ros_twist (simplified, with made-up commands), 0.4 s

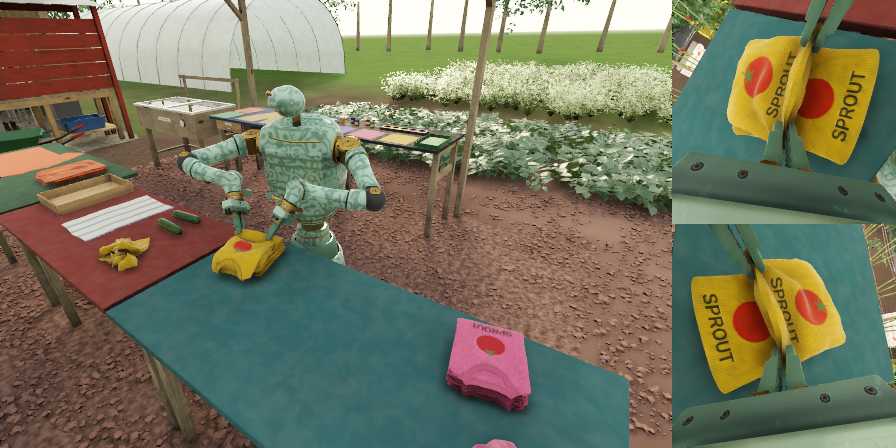R 502 -73 109, 49 40 -78, 86 -8 50, 7. L 498 57 106, 51 -39 -77, -86 -13 -50, 6. Base. Camera 1487 723 786, -82 -32 -48, -36 93 -2

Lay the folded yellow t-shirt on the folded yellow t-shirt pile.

right_twist: {linear: {x: -0.054, y: -0.001, z: -0.035}, angular: {x: 0.00, y: -0.10, z: -0.02}}
right_gripper: {position: 0.005}
left_twist: {linear: {x: -0.054, y: -0.003, z: -0.037}, angular: {x: 0.01, y: -0.11, z: 0.04}}
left_gripper: {position: 0.004}
cmd_vel: {linear: {x: 0.000, y: 0.000}, angular: {z: 0.000}}
